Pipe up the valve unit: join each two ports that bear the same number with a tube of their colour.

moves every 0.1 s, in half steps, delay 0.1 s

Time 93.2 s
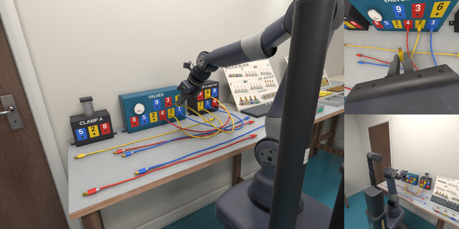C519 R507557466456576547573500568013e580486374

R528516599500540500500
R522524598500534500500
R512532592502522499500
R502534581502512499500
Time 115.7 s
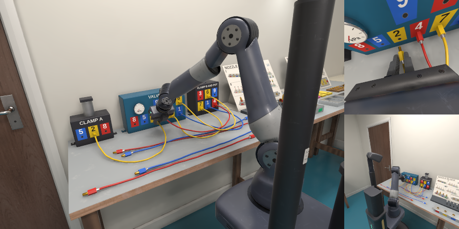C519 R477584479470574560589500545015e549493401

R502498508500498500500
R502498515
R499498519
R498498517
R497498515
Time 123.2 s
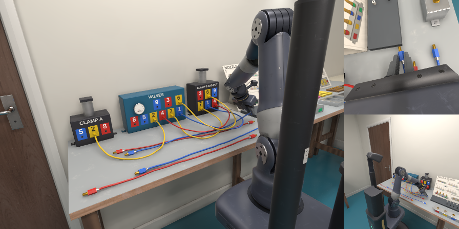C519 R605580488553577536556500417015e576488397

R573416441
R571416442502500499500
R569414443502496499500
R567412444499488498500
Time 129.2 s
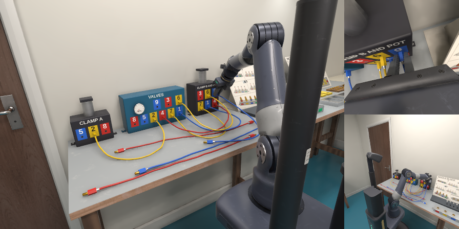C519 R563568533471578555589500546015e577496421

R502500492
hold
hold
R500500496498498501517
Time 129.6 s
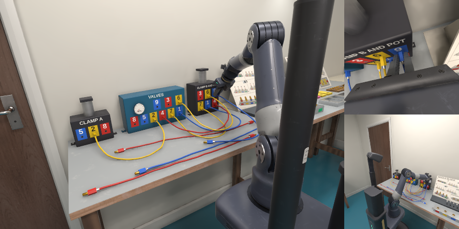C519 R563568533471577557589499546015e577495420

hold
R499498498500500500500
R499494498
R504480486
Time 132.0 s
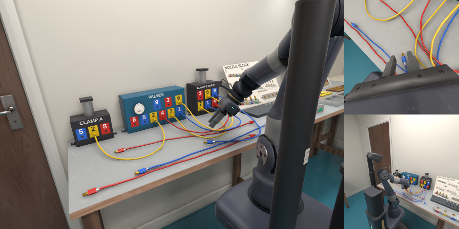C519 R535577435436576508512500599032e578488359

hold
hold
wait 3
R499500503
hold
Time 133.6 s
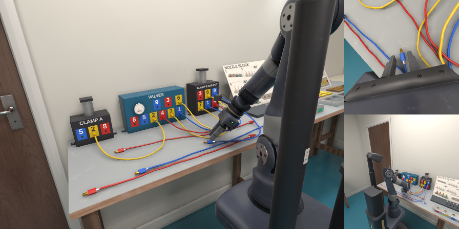C519 R535590435436577508513500599032e577486368

R500520500
R502510499
hold
hold
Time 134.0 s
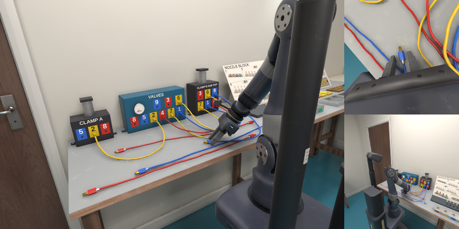C519 R535594435436577508513500599032e577486374

hold
R500498500500500500468
hold
R501500502
hold
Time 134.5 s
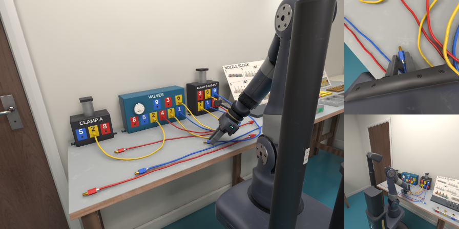C519 R534593435436577508513500599016e577486373

hold
hold
R498486501500502500500
R496462505500504500500
R488434511500512500500
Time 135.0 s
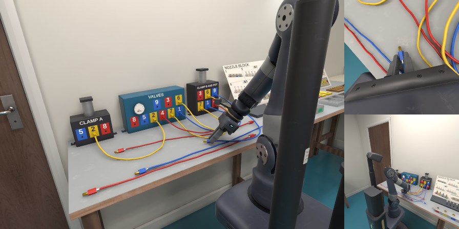C519 R534591435437577509514500599015e577486372

R478410522501524502500
R461400533501534502500
R445404545501542502500
R433420556502546503500
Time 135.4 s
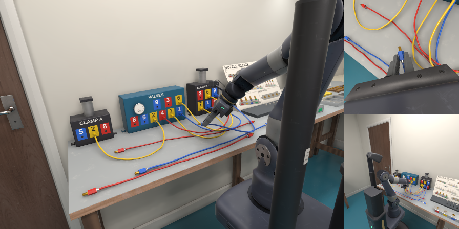C519 R528572441440577522533499594015e582489356

R428442560503546505500
R425458562503546505500
R420470565502546503500
R418482566500544504500
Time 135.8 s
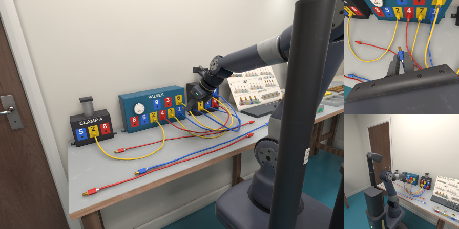C519 R512560454450575543564499577015e588488362

R414496571500542504500
R414508575502542503500
R417524581501536502500
R426536578501526502500
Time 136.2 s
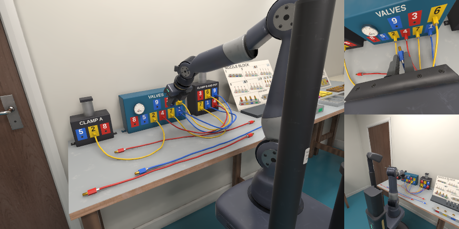C519 R490560472466574558586499551015e569486385

R450542562501514502500
R471540546
R490526526
hold
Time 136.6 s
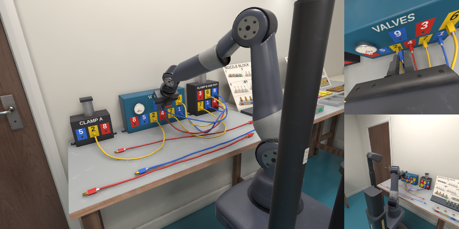C519 R482568482469574560589500546015e558489395

hold
hold
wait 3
R503498498
hold
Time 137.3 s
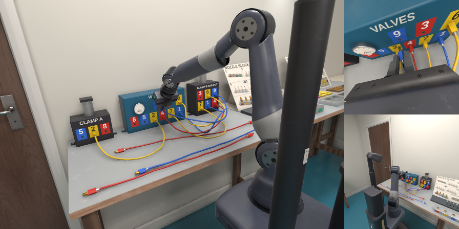C519 R482568482469574560589500546015e557489396

hold
hold
R500500509500502500500
R498500517
R498500522
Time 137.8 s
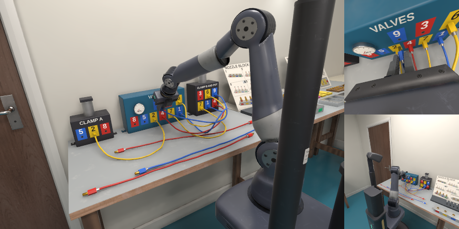C519 R482568483470574560589500545015e557489396

R499498519
R497498515
R495498512500502500500
R495500512
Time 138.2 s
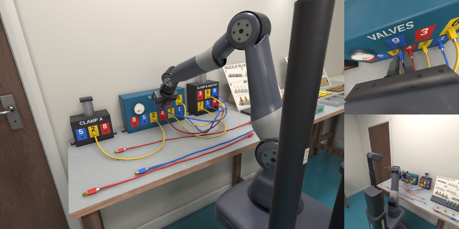C519 R482568487470574560589500545015e555490398

R495498512500500500500
R494500517
R491500521
R488500527
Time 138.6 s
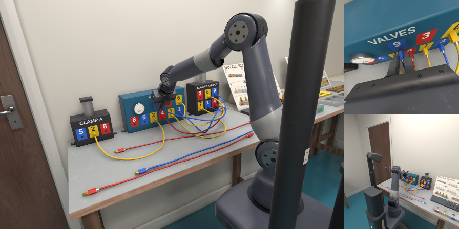C519 R480568489470574560589499545015e554491400

R487500530
R484500537
R483500539
R484500537
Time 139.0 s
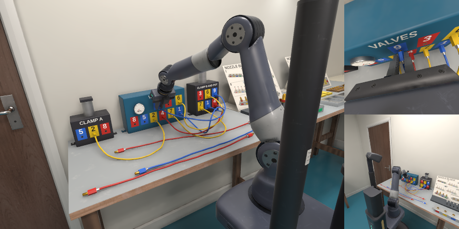C519 R480568490472576558589499545015e552492402

R487498530
R494498517
R499498507
R503498498
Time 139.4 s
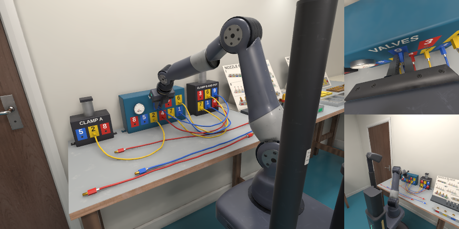C519 R479568492471576558589499545015e551493403

R507498492
R509500491
hold
hold
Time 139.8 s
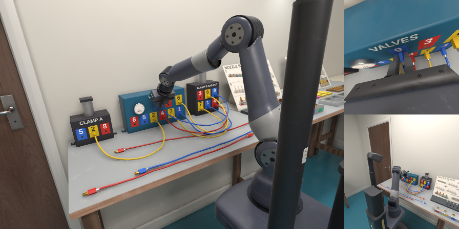C519 R479568492470574561589500545015e553492402

R508500493499500498517
R506500494
R504498495
R502494499
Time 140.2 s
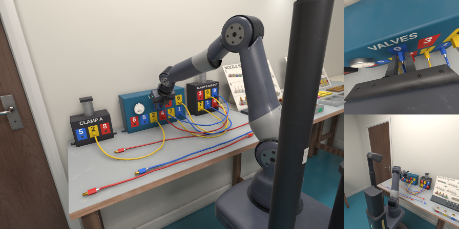C519 R479569491470574560589499545024e553492401

R511480491
R525464479500502500500
R559456474500512500500
R591460474500522500500
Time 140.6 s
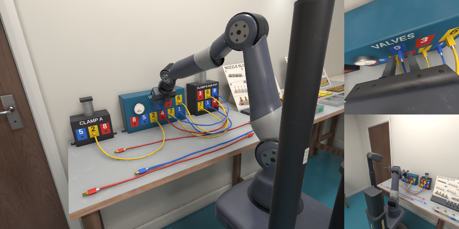C519 R482564489471574561590499544032e556490398

R611470482497530499500
R621480487497538499500
R624488493500544500500
R628492495500548500500
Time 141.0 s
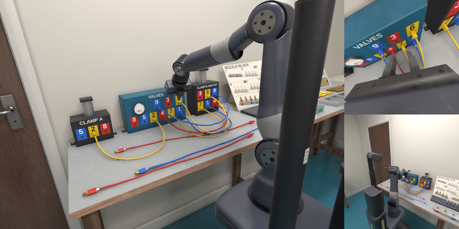C519 R504558485484574565597500524032e568487388

R628494495497552499500
R628496495497556499500
R629502497497558499500
R627506498497558499500
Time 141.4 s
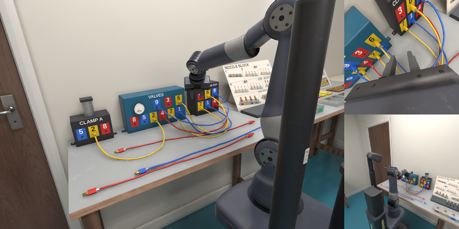C519 R532556483509575565599500486032e575486381

R629512497499558498500
R626516496500556500500
R624524497500554500500
R620532497497552499500
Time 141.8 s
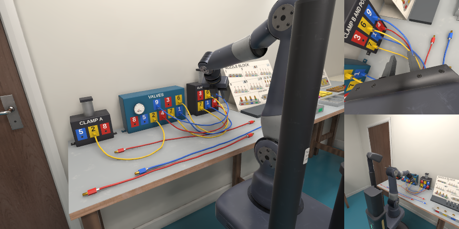C519 R559559482535576555584500446032e576486379

R613546497498548501500
R608560497500544500500
R592574497500538500500
R571582497500530500500
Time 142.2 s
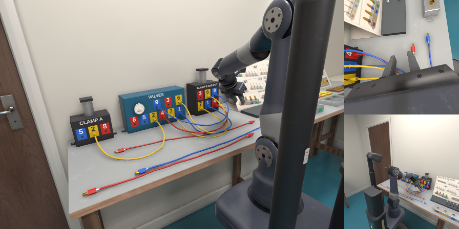C519 R587570481553576537557500418032e574486389

R546574497500518500500
R526558497499508498500
R511532499500504500500
hold
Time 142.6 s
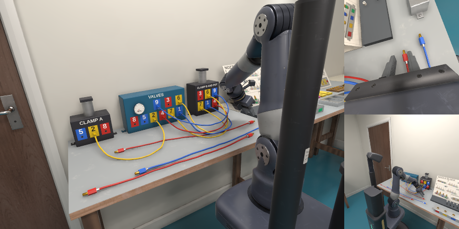C519 R595584481557576531547500412032e573487397

R500500500
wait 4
R500500500
hold
hold
R502510499
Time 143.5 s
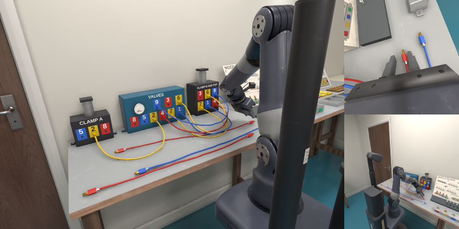C519 R595585481557576530546500411032e573488398

R503524496
R503532496497502499500
R503532496
R502526499
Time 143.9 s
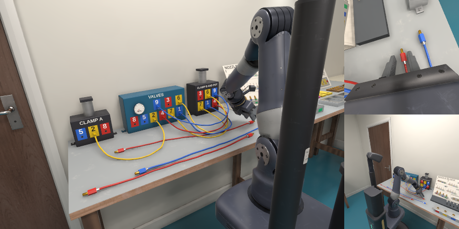C519 R596589480557577529546500411032e572488401

R502518499
R502510499
hold
hold
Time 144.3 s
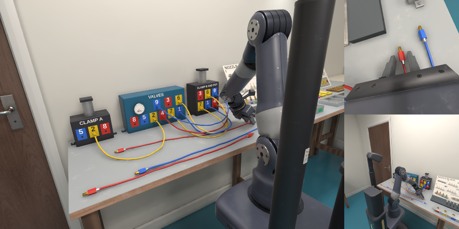C519 R596594480558577529546499411032e572489404

R500498500501500502468
hold
R499500498500500500500
hold
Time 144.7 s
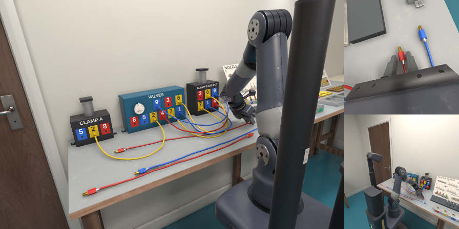C519 R596594480557577529546500411022e572489404

hold
hold
R502496499
R511478496
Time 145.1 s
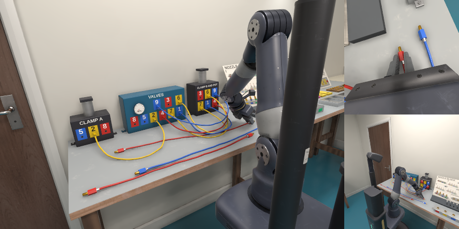C519 R596594480557577529546500411015e572489404

R526456490
R548436480
R571422472
R582418466
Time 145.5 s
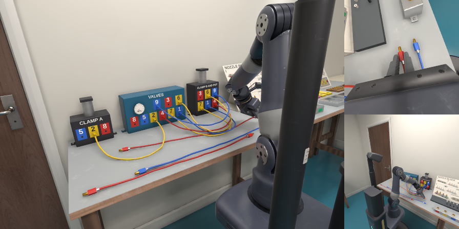C519 R604583477557577529546500411015e575487395

R583418463
R582418461501500497500
R579416461501496497500
R572414460499488498500
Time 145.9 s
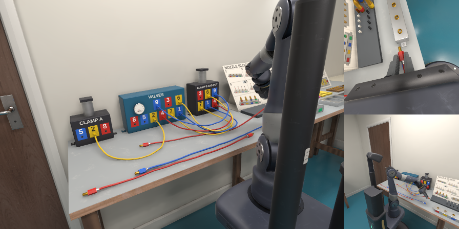C519 R622565468557577530546500411015e576486377

R567410460499482498500
R561406462499476498500
R557400462499472498500
R543396467499468498500
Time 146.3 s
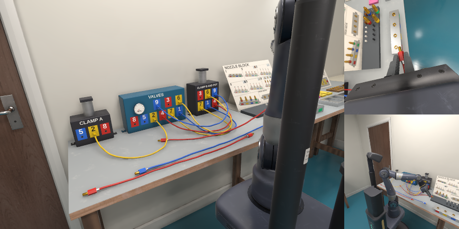C519 R637542458550577540562500421015e567488362

R526392476499464498500
R481408504499462498500
R440430531500460500500
R410468552500458500500
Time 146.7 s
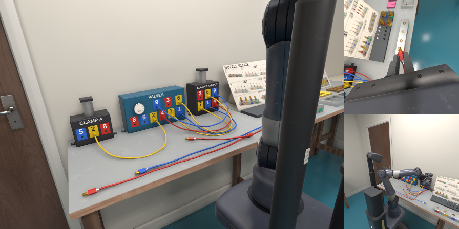C519 R636523457540576551579499439015e562489361

R395500563500454500500
R390524566500452500500
R389536564501454502500
R392544560499454503500
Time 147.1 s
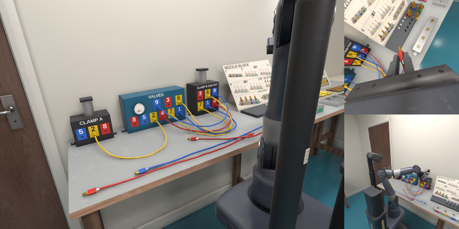C519 R614524470521576561595499469015e566489358

R392548558498454501500
R392552553500454500500
R392558549501456502500
R393562546501458502500
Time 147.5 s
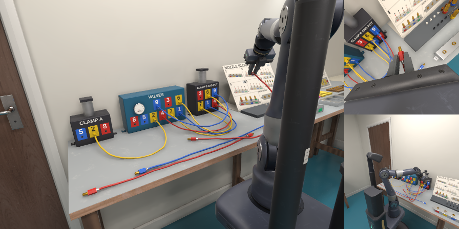C519 R588535483497577564600499506015e573487363

R396564547498462501500
R399566545498464501500
R403568545501466502500
R405570548501470502500
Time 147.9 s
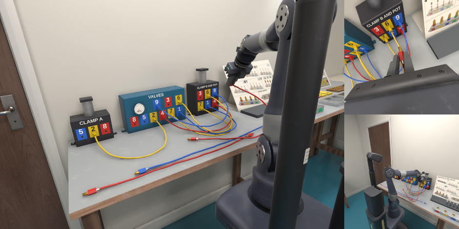C519 R568547492481577561595499530015e576486372

R409568551500476500500
R417568557500484500500
R427566561500490500500
R444556556
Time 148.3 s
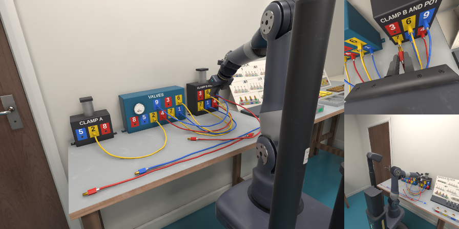C519 R547563506471577557589500546015e574487395

R465538545
R486520524
R497508506
hold
